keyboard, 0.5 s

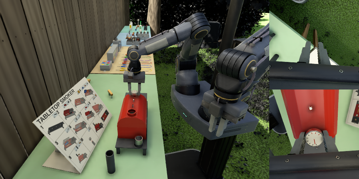R -4 466 810, 0 100 0, -99 0 10, 39. L 257 377 412, 0 100 0, 55 0 -84, 16. Base. Camera 675, 0 48 88, 100 1 0

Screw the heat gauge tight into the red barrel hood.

R> f1 e64 x5
